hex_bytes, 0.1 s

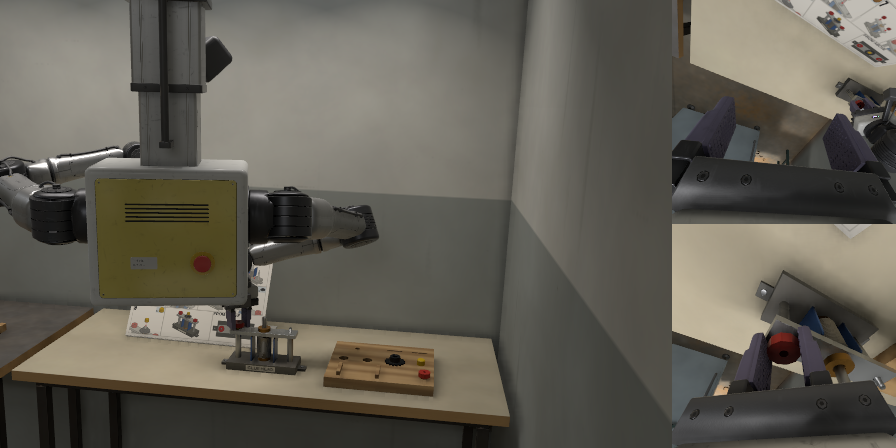R -244 639 1726, 0 100 0, 86 0 51, 31. L -530 376 1806, 0 100 0, 99 0 12, 94. Base. Camera 760, 1 20 98, 100 -3 0

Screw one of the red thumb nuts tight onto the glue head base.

7FC8038017FF7FFA94CA4800800800800800800000800800800
